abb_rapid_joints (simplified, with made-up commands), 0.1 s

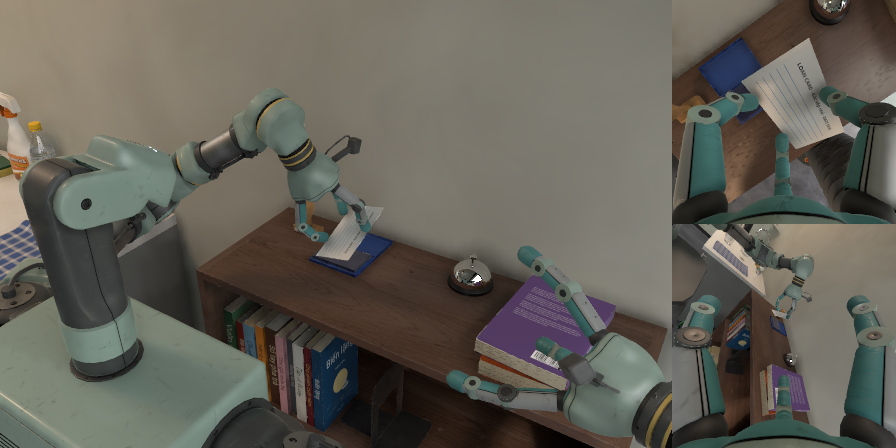R joints 64 117 -57 123 -10 70 145, 286 -317 265, 35 93 -7, 90 -31 32, 142, tips 0 -82 147, 71 41 147, -71 41 147. L joints 87 28 -56 98 -143 121 -70, 570 85 127, 35 -29 -89, -12 -96 27, 72, tips 0 52 146, 33 -22 146, -33 -22 146. Torso joints 419. Camera -230 -449 689, 71 49 -51, 56 -83 -2
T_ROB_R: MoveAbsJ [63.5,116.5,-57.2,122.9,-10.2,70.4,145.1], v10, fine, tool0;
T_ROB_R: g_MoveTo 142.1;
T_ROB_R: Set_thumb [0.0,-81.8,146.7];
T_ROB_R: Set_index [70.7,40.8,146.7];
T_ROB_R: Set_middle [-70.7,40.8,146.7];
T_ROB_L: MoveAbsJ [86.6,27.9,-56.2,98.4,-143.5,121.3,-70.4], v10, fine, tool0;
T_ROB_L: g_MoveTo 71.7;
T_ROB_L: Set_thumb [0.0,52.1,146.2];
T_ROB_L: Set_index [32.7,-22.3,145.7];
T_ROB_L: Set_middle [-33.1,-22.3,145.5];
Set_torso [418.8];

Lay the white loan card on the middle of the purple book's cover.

T_ROB_R: MoveAbsJ [63.5,116.5,-57.3,122.9,-10.2,70.3,145.1], v10, fine, tool0;
T_ROB_L: MoveAbsJ [84.4,20.1,-54.3,98.3,-145.3,116.5,-54.7], v400, fine, tool0;
T_ROB_L: g_MoveTo 56.7;
T_ROB_L: Set_thumb [0.0,44.8,145.7];
T_ROB_L: Set_index [29.9,-17.5,144.9];
T_ROB_L: Set_middle [-30.5,-17.7,144.8];
